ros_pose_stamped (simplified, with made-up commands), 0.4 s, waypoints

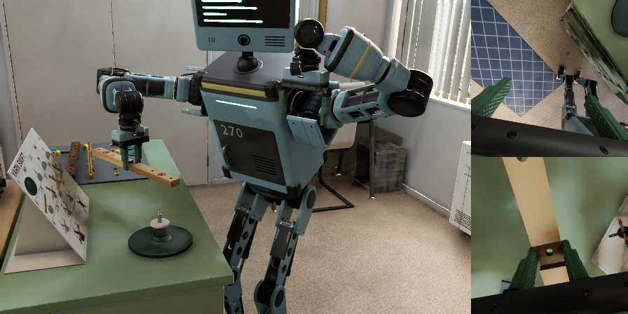R 431 -211 138, 0 -1 -100, 100 -8 0, 36. L 320 351 368, 0 -1 -100, 0 -100 1, 110. Base. Camera 1346 941 643, -75 -59 -31, -62 78 1
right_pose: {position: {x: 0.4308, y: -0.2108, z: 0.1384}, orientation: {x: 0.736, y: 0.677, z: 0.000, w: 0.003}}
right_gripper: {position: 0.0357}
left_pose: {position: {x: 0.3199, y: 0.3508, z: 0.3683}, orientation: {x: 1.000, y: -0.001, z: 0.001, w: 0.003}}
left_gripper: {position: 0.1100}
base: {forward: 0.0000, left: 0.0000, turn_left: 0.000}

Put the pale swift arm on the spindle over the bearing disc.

right_pose: {position: {x: 0.4907, y: -0.0764, z: 0.1404}, orientation: {x: 0.681, y: 0.732, z: 0.003, w: 0.001}}
right_gripper: {position: 0.0238}
left_pose: {position: {x: 0.3195, y: 0.3511, z: 0.3684}, orientation: {x: 1.000, y: -0.001, z: 0.001, w: 0.003}}
base: {forward: 0.0001, left: 0.0000, turn_left: 0.000}
